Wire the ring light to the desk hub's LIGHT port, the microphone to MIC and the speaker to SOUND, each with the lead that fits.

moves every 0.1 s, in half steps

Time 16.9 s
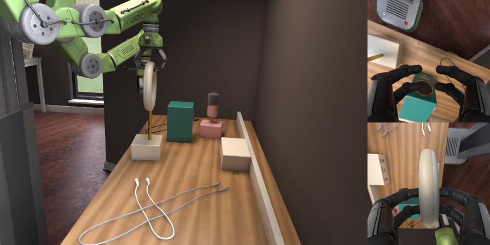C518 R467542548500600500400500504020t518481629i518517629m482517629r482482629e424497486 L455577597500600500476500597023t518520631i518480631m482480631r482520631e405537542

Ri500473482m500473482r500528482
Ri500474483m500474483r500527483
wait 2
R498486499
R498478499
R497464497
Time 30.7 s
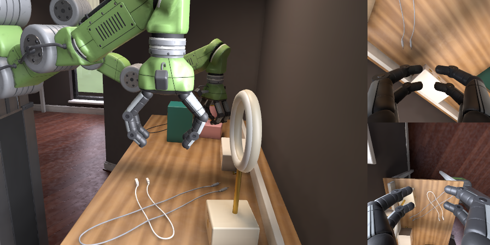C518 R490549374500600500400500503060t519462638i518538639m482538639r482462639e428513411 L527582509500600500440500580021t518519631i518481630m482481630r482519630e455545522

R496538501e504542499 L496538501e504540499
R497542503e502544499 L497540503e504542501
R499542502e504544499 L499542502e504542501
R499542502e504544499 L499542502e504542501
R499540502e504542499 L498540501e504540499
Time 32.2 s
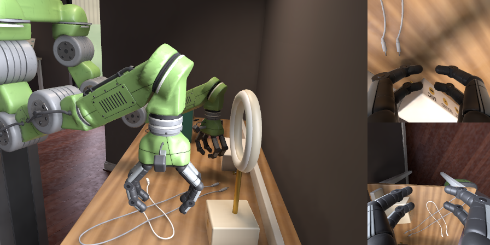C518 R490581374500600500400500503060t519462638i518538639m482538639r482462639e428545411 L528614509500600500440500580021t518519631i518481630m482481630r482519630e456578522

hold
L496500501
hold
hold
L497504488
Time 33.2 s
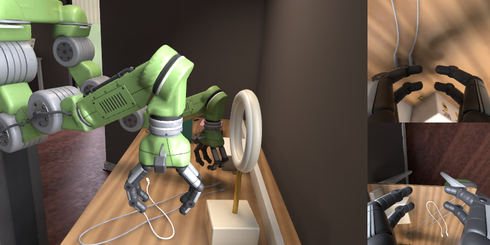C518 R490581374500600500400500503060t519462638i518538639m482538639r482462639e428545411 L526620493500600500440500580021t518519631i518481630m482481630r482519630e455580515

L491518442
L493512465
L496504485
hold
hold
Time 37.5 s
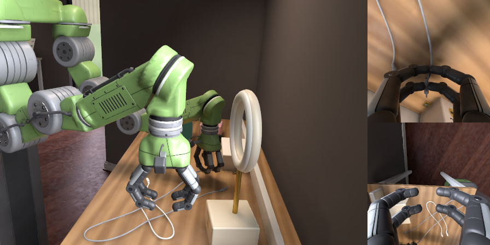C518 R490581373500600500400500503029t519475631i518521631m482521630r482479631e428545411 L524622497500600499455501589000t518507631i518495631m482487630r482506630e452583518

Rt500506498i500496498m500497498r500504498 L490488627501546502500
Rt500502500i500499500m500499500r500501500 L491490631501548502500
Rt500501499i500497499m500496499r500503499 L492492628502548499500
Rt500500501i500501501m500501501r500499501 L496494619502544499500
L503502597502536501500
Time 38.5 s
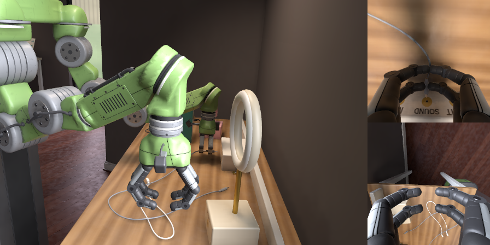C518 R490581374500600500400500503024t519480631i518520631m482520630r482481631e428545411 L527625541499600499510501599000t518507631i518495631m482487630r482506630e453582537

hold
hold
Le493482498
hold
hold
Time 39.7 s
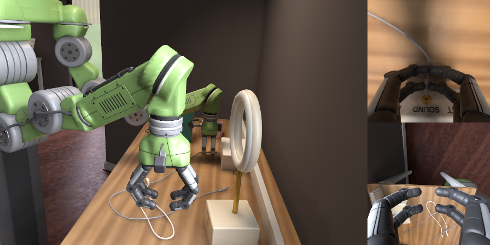C518 R490581374500600500400500503024t519480631i518520631m482520630r482481631e428545411 L530625541501600499511501599000t518507631i518495631m482487630r482506630e454581537

L515498500
L512498499499502498500
L514496498
L516496500
L518498499
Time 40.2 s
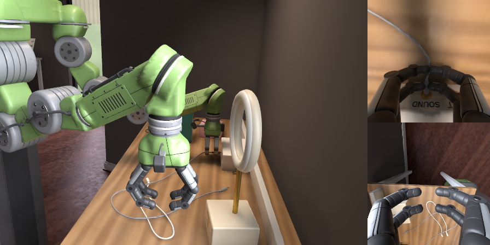C518 R489581374500600500400500503024t519480631i518520631m482520630r482481631e428545411 L533625541502600499512501599000t518507631i518495631m482487629r482505630e456579537

L520496499
L522496498
L520496499
Lm500527481
hold
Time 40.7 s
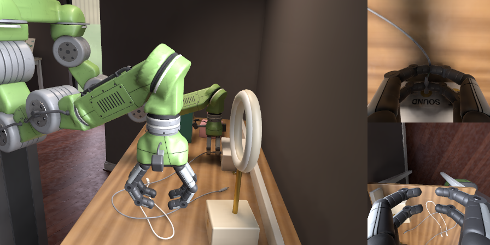C518 R489580374500600500400500503024t519480631i518520631m482520630r482481631e428545411 L534625540502600499512501599000t518507631i518495631m482487629r482505629e458577537

hold
L516496500
L511496501
L504496501
L500498500
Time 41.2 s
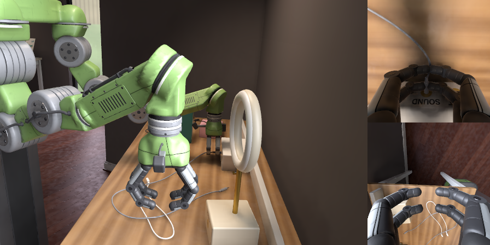C518 R490581374500600500400500503024t519480631i518520631m482520630r482481631e428545411 L535625540503600499512500599000t518507631i518495631m482487629r482505629e458578537

L496498501
L496498501
L496498501
hold
hold
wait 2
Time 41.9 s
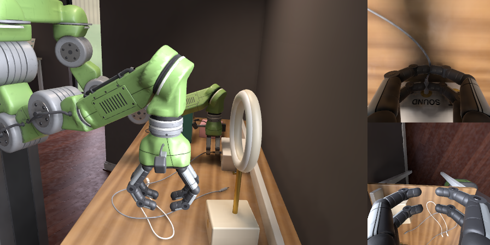C518 R490581374500600500400500503024t519480631i518520631m482520630r482481631e428545411 L534625541502600499512500599000t518507631i518495631m482487629r482505629e457579537

L494500502
hold
hold
L496498501
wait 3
Li500528475
Lt500485487i500522481m500522485r500480484
L494500502t500498495i500505493m500509495r500496495
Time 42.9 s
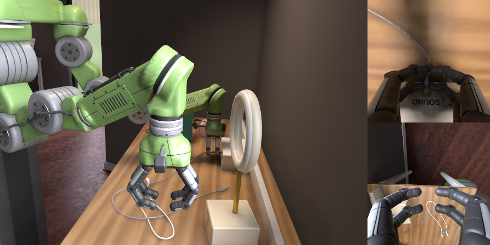C518 R490581374500600500400500503024t519480631i518520631m482520630r482481631e428545411 L534625541502600499512500599000t518507631i518495631m482487629r482505630e457579537

Lt500510500i500489499m500496501r500511501
Lt500512500i500485499m500493501r500514501
Lt500512501i500484501m500492502r500515502
Lt500506500i500491501m500494501r500509501
Lt500501500i500497501m500498501r500503500
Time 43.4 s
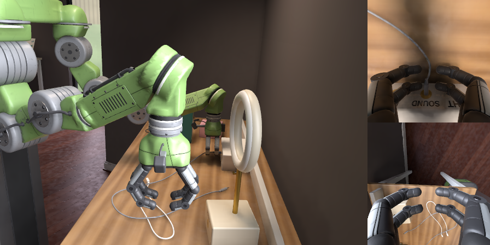C518 R490581374500600500400500503024t519480631i518520631m482520630r482481631e428545411 L534626541502600499512500599024t518520630i518480630m482480631r482521631e456579537

L498498501r500499500
Li500501500m500501500
Li500501500
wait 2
L498494501
L494486502
L487476497500498500500
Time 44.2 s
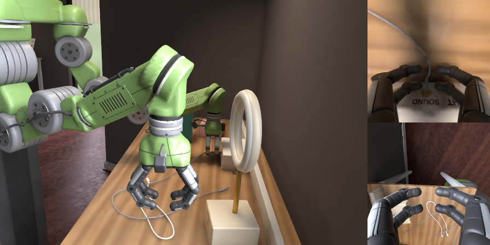C518 R490581374500600500400500503024t519480631i518520631m482520630r482481631e428545411 L533624541502600499512500599023t518520631i518481630m482480631r482519631e456579537

L481470491500496500500t500501500i500498500m500499500r500502500
L470470473500490500500
L457474453499484502500
L448486429499476502500t500501500
L445500407499468502500
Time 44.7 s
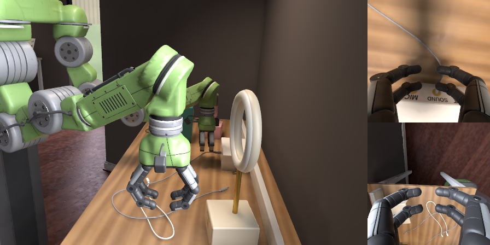C518 R490581374500600500400500503024t519480631i518520631m482520630r482481631e428545411 L525618531503600499499501600026t518521631i518479631m482479631r482521631e450581533

L451508393499466504500
L464510387499464504500
L486510382499464502500
L508510382499464502500
L528510387499464502500
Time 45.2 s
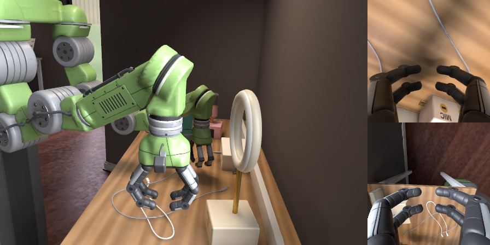C518 R490581374500600500400500503024t519480631i518520631m482520630r482481631e428545411 L518620500501600500466500594026t518521631i518479631m482479631r482521631e448584519

L544510391498466501500
L551506404498468501500
L551504420498472499500
R497498503 L539502444497480497500
L526500464497486497500
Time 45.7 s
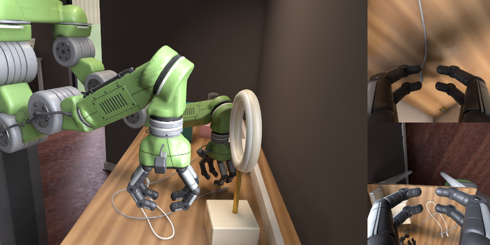C518 R490581373500600500400500503024t519480631i518520631m482520630r482481631e428545411 L531623476499600501442499581026t518521631i518479631m482479631r482521631e461572506

L512498484
L503498497
Le502486499
hold
hold
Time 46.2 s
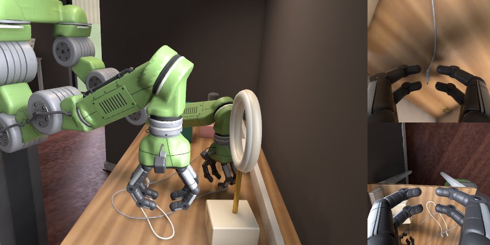C518 R490581374500600500400500503024t519480631i518520631m482520630r482481631e428545411 L533623473500600500440500580026t518521631i518479631m482479631r482521631e462569505

Le504482499
L499498502
L501498502
hold
Le506480498
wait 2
L499506502
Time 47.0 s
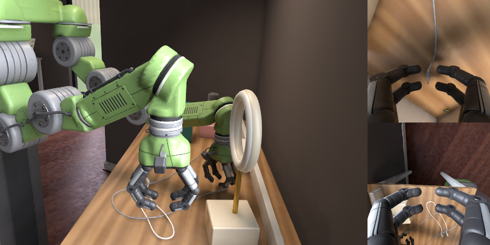C518 R490581374500600500400500503024t519480631i518520631m482520630r482481631e428545411 L533623473500600500440500580026t518521631i518479631m482479631r482521631e462569505

L497516503
L496528501
L496534501
L496530501
L497524503t500497500i500503500m500503500r500497500
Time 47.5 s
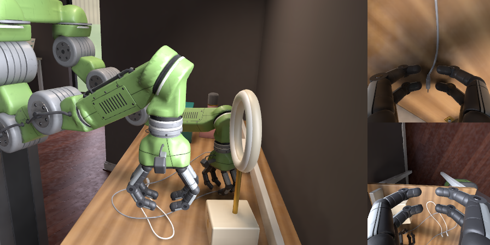C518 R490581374500600500400500503024t519480631i518520631m482520630r482481631e428545411 L533631473500600500440500580026t518521631i518479631m482479631r482521631e462570505

L497514503t500495500i500505500m500505500r500495500
L499504502t500495500m500505500r500495500
L499502502t500496500i500505500m500505500r500495500
Li500505500m500505500r500495500
Lt500498500i500505500m500505500r500495500
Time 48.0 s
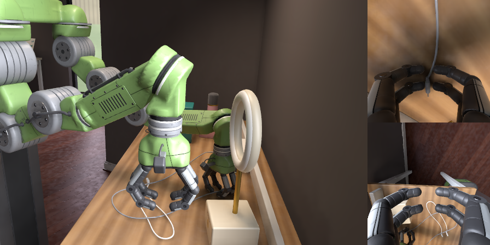C518 R490581374500600500400500503024t519480631i518520631m482520630r482481631e428545411 L533633473500600500440500580014t518515630i518485630m482486630r482515630e462570505

Lt500497500i500505500m500505500r500495500
Lt500497500i500505500m500505500r500495500
L497502503t500496500i500505500m500500501r500498500
Lt500496500i500505500m500499500r500501500
Lt500496500i500505500
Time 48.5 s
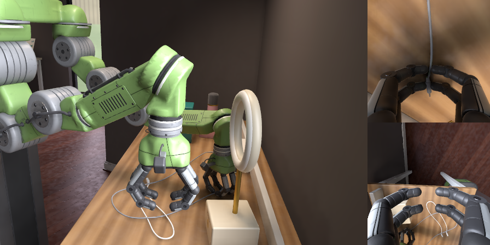C518 R490581374500600500400500503024t519480631i518520631m482520630r482481631e428545411 L533633473500600500440500580002t518511630i518492630m482489631r482511630e462570505

Lt500496500i500505500
Lt500496500i500505500
Lt500496500i500505500
Lt500497498i500505497m500505498r500495498
Lt500489492i500516488m500516490r500484490
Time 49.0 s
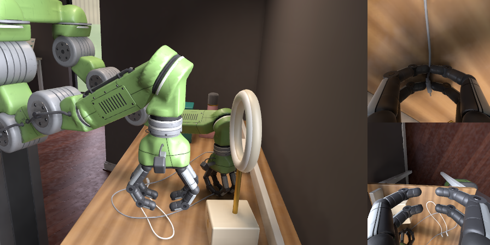C518 R490581374500600500400500503024t519480631i518520631m482520630r482481631e428545411 L533632473500600499440501580000t519509632i518494632m482488630r482512630e462570505

Lt500483486i500525478m500525482r500475482
Lt500481485i500528476m500526480r500474480
hold
hold
Rt500503500i500497500m500497500r500503500 L496494501
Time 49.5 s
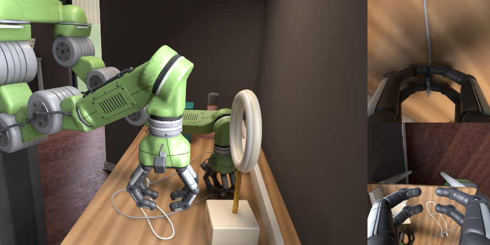C518 R490581374500600500400500503024t519480631i518520631m482520630r482481631e428545411 L533633473500600499440500580000t519508630i518495630m482490629r482509629e462570505

Rt500503499i500497499m500497499r500503499 L497486503
Rt500509496i500488494m500488494r500512494 L493470504500502500500t500481485
Rt500503500i500497500m500497500r500503500 L486460508500504500500i500528476
Rt500505498i500492497m500492497r500508497 L468456519500508500500
Rt500498502i500503503m500503503r500497503 L446456529500512500500
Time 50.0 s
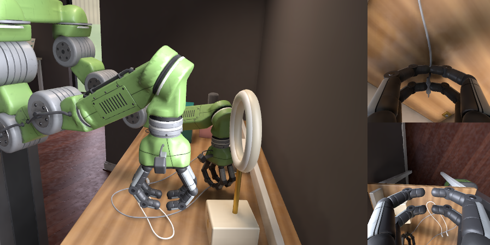C518 R490581373500600500400500503010t519486629i518513628m482513628r482488629e428545411 L530625474500600499442501582000t519508631i518495631m482491629r482509629e459574506

Rt500501499i500496499m500496499r500504499 L421464539502520499500
Rt500498502i500504503m500504503r500496503 L406474545502524499500
L412482542500522500500m500526481
Rr500496502 L429486535501518502500
L436486531503516503500
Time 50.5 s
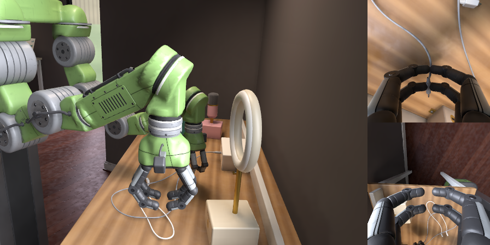C518 R490581374500600500400500503013t519485631i518514631m482514631r482486631e428545411 L509618485503600498458503591000t519508631i518495631m482491629r482509629e442586514

Rr500499500 L434486534502516501500
L429486537502518501500
L434488534502516501500
L453490525501512502500r500474481
L473496513501508502500
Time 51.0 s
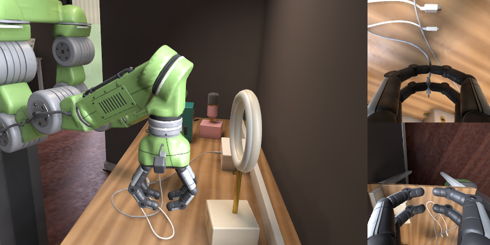C518 R490581374500600500400500503014t519485631i518515631m482515631r482485631e428545411 L492614493503600499471502596000t519508631i518495631m482491629r482509629e425582521

Lt500480485
Lm500526480
L499498502
Re502502499 Lt500480484r500474480e498488501
Li500529475
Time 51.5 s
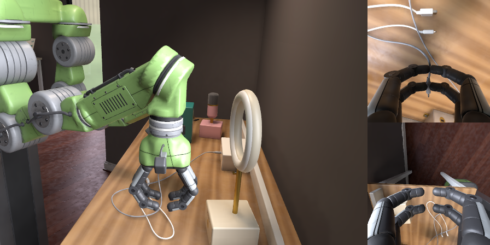C518 R490581374500600500400500503014t519485631i518515631m482515631r482485631e428545411 L491614493502600500473501596000t519508631i518495631m482491629r482509629e424581522

hold
hold
hold
hold
R501498502 L498500501
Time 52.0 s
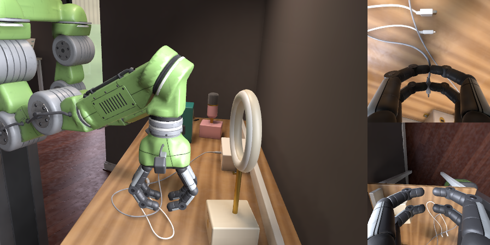C518 R490581374500600500400500503014t519485631i518515631m482515631r482485631e428545411 L491615493502600500473501596000t519508631i518495631m482491629r482509629e424580522

L498500501
hold
hold
B499502500
B497509500
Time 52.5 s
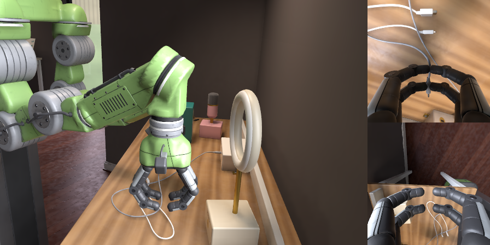C518 R490581374500600500400500503014t519485631i518515631m482515631r482485631e428545411 L491615493502600500473501596000t519508631i518495631m482491629r482509629e424581522

B493518500
B489527500
B485536501
B482544501
B480551501
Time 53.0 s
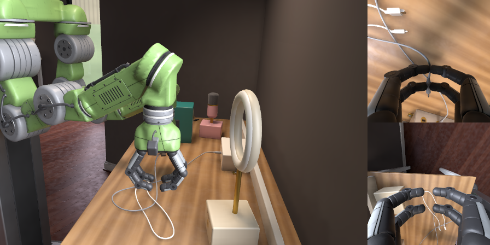C518 R484581394500600500400500503014t519485631i518515631m482515631r482485631e423545428 L485615513502600500473501596000t519508631i518495631m482491629r482509629e418581539

B478555501
B476560501
B476562500
B475563500
B475562501
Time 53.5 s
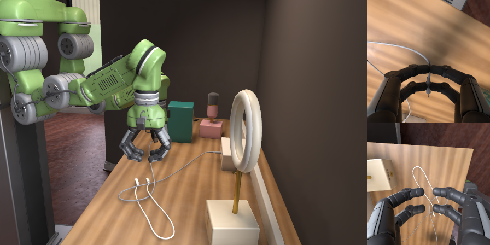C518 R475581428500600500400500502014t519485631i518515631m482515631r482485631e414545462 L476615548502600499472501596000t519508631i518495631m482491629r482509629e409581573

B476561502
B477558501
L500500500 B479552501
B481546501
B484539501
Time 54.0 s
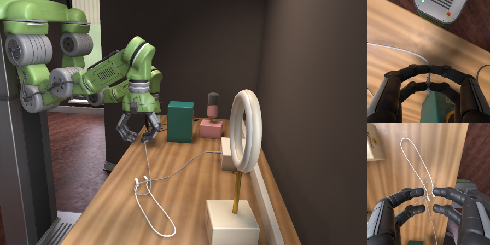C518 R467581459500600500400500502014t519485631i518515631m482515631r482485631e405545493 L467615579502600499472501596000t519508631i518495631m482491629r482509629e400581604

B488531500
B492522500
B495513500
hold
hold
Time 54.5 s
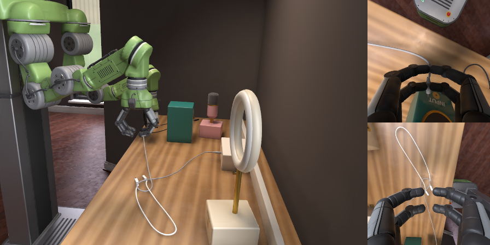C518 R464581468500600500400500502014t519485631i518515631m482515631r482485631e402545504 L464615587502600499472501596000t519508631i518495631m482491629r482509629e397581615

hold
hold
hold
hold
hold
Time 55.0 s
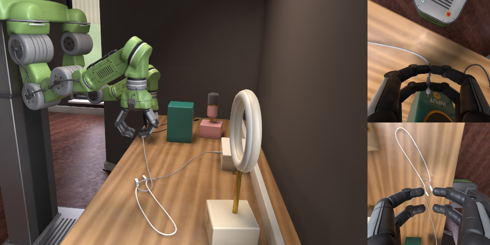C518 R464581467500600500400500502014t519485631i518515631m482515631r482485631e402545504 L464615587502600499472501596000t519508631i518495631m482491629r482509629e397581615

hold
Li500529474
hold
hold
R502498514500496500500 L497502513500508500500
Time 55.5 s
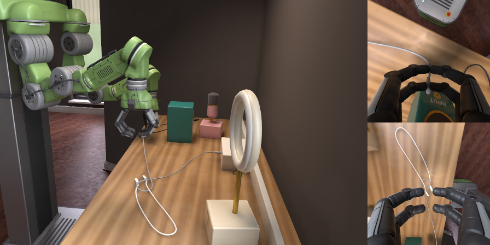C518 R464581467500600500400500502014t519485631i518515631m482515631r482485631e402545504 L464615587502600500473501596000t519508631i518495631m482491629r482509629e397581615

R510498530499492498500 L496506526499518498500e488498511
R520496553499486498500 L495512543501530496500
R528494573497478497500 L496518555501538496500
R535496594497472497500 L504526555501538498500
R541494607499470496500 L512528546501532498500
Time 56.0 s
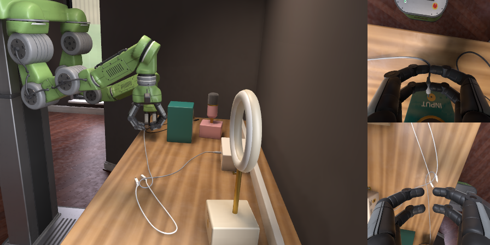C518 R472580486502600498402502482014t519485631i518515631m482515631r482485631e403546511 L465620599504600499502501600000t519508631i518495632m482491629r482509629e392582619

R544496613499468496500 L518528528501522498500
R544494614497466497500 L520526511
R544494613497466495500 L516518504502502499500
R542494613498468494500 L511508501
R542494613499468496500 L504502499499500498500
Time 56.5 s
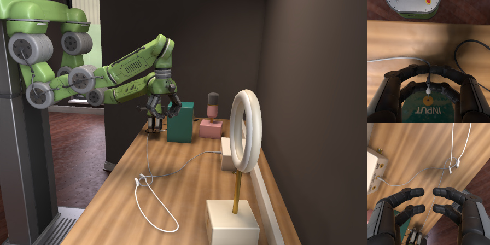C518 R485579517506600497412504453014t519485631i518515631m482515631r482485631e409547523 L469625601505600500510500600000t519508631i518495632m482491629r482509629e394585620

R542494613497466497500
R542494613497466495500
R543492615497468495500e534490551
R543492615497468495500e536484552
R542494613497466495500
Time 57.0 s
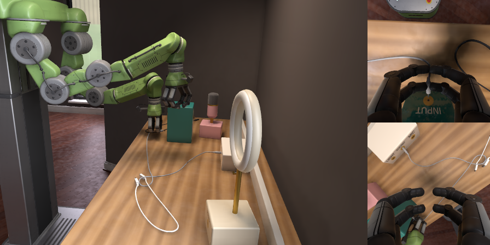C518 R497578548510599495431503428014t519485631i518515631m482515631r482485631e419544537 L469625601505600499510500600000t519508631i518495632m482491629r482509629e394585620

R542496613497466495500
R542494613497468495500
R542494611497468495500
R539496608494468493500
R533502593497474495500
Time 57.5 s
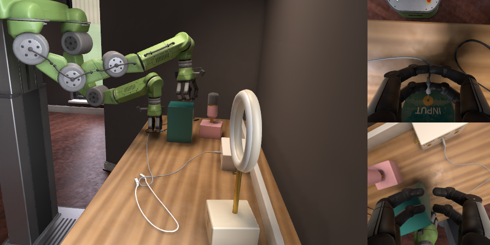C518 R509578579514599493456500410014t519485631i518515631m482515631r482485631e429536554 L469625601505600499509500600000t519508631i518495632m482491629r482509629e394585620

R527512571499480496500
R519524542499486496500
R511532520501492496500
R505534505
R501532498501500498500
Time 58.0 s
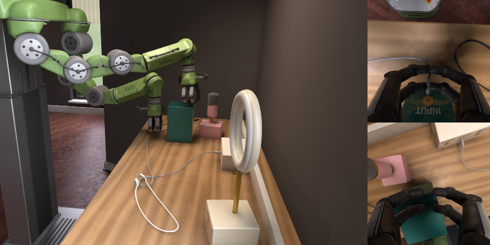C518 R513585588516599493464500407014t519485631i518515631m482515631r482485631e433535560 L469625601505600499509500600000t519508631i518495632m482491629r482509629e394585620

R499526496
R499520496
R497520497
R497522495r500499501
R499524496
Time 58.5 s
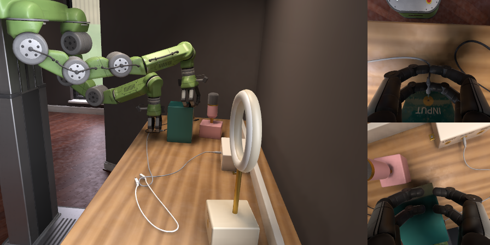C518 R513587588517598494464501407014t519485631i518515631m482515629r482485629e433537560 L469625601505600499510500600000t519508631i518495632m482491629r482509629e394585620

R497526497
Rm500500503r500499503
Rm500500504
Rr500499504
Rm500500505
Rr500499505
Rr500498505 L506500500500502500500
Rm500501505 L513502501500504500500
